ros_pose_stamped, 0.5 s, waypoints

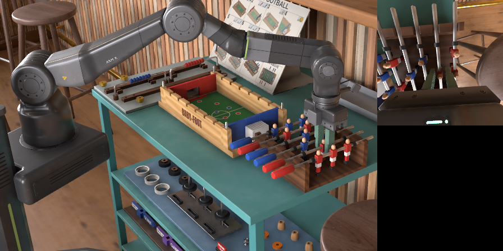R 428 -662 79, 0 0 -100, -33 -94 0, 25. Base. Camera -849 -1341 897, 66 59 -46, 64 -77 -7
pose: {position: {x: 0.4284, y: -0.6620, z: 0.0789}, orientation: {x: -0.986, y: 0.169, z: -0.001, w: 0.001}}
gripper: {position: 0.0246}
base: {forward: 0.0000, left: 0.0000, turn_left: 0.000}

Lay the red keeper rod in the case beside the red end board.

pose: {position: {x: 0.4288, y: -0.6619, z: 0.0813}, orientation: {x: -0.986, y: 0.169, z: -0.001, w: 0.001}}
gripper: {position: 0.0066}
base: {forward: 0.0000, left: -0.0001, turn_left: 0.000}
